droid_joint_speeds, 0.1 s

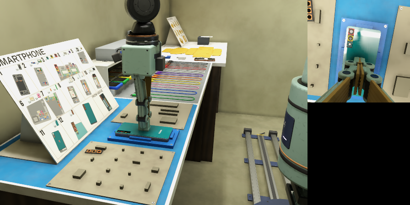R joints -26 36 123 0 21 26, 592 280 843, 0 0 -100, 1 -100 0, 0. Torso joints 78. Camera 363 976 1181, 26 -90 -35, -96 -27 -1

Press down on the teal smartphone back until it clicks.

[0.00, 0.03, 0.00, 0.00, -0.03, 0.00, 1.00, -0.001]
